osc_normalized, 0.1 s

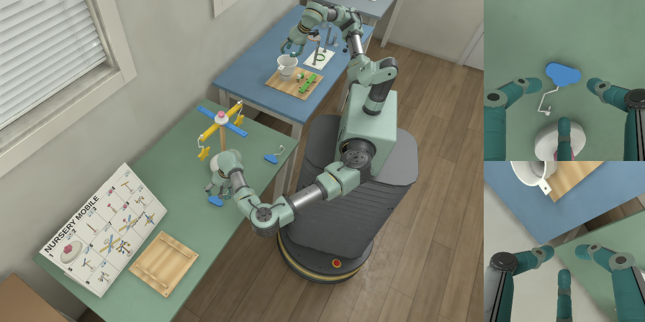R 405 -387 390, 38 -18 -91, -9 97 -23, 32, tips 0 -24 146, 21 12 146, -21 12 146. L 541 270 89, 23 2 -97, 75 64 19, 65, tips 0 41 147, 35 -20 147, -35 -20 147. Base. Camera 229 988 1298, 17 -59 -79, -96 -28 0

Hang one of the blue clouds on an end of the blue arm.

[0.000, 0.000, 0.000, 0.000, 0.000, 0.000, 0.55, 0.000, 0.000, 0.000, 0.000, 0.000, 0.000, 0.000, 0.000, 0.000, 0.011, 0.000, -0.022, -0.023, 0.037, 0.101, 0.09, 0.000, 0.000, 0.000, 0.000, 0.000, 0.000, 0.000, 0.000, 0.000, 0.000, 0.000, 0.000]
